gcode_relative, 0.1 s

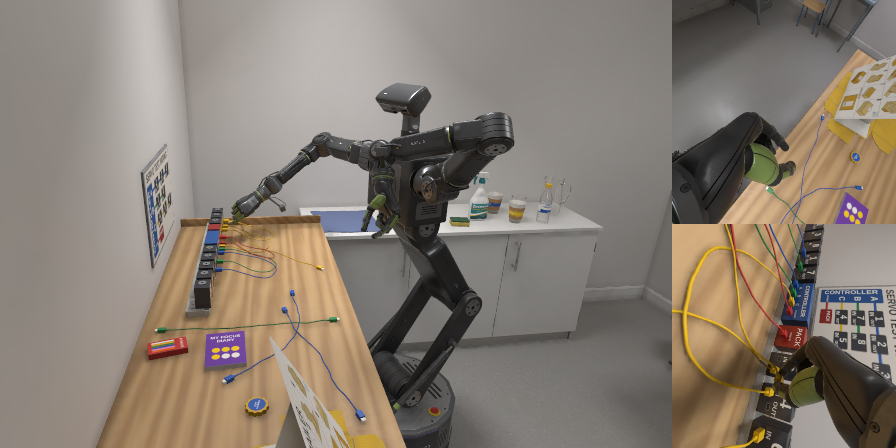R 524 -502 77, 56 -47 -68, 64 77 0, 1, tips 16 36 124, 16 59 126, 7 45 63, -10 43 56, -22 42 51. L 371 368 330, 69 10 -71, 56 -70 44, 8, tips 14 -31 125, 16 -63 126, 7 -43 74, -10 -40 66, -22 -40 59. Base. Camera 963 1380 781, -41 -84 -35, -90 43 3

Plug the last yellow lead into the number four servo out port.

T1 G91 G1 X-1.1 Y-6.1 Z1.1 A-0.4 B-0.2 C3.9 S0.2
T1 M100 (thumb) -0.2 -4.5 2.0
T1 M100 (index) -0.8 4.6 2.1
T2 G91 G1 X0.0 Y0.0 Z0.0 A0.0 B0.0 C0.0 S8.0
